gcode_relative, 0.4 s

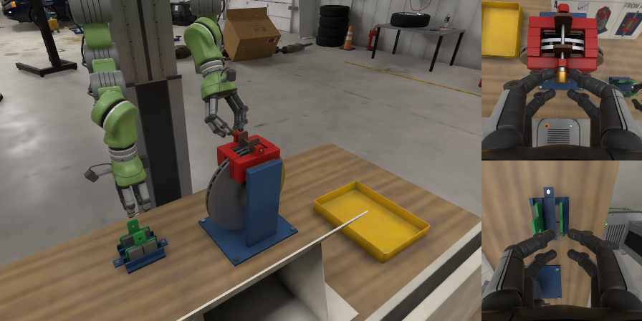R 535 -287 131, 0 0 -100, -100 0 0, 17, tips 18 -16 146, 18 16 146, -18 16 146, -18 -17 146. L 566 -13 286, 53 0 -85, 0 -100 0, 19, tips 18 17 146, 18 -17 146, -18 -17 146, -18 17 146. Base. Camera 1199 -417 640, -71 49 -51, 57 82 0

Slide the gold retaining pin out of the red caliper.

T1 G91 G1 X0.0 Y0.0 Z0.0 A0.0 B0.0 C0.0 S17.1
T2 G91 G1 X0.2 Y-0.2 Z-9.4 A0.0 B0.0 C0.0 S12.1
T2 M100 (thumb) 0.0 -3.4 0.1
T2 M100 (index) 0.0 2.9 0.1
T2 M100 (middle) 0.0 8.3 0.0
T2 M100 (ring) 0.0 -8.3 0.0
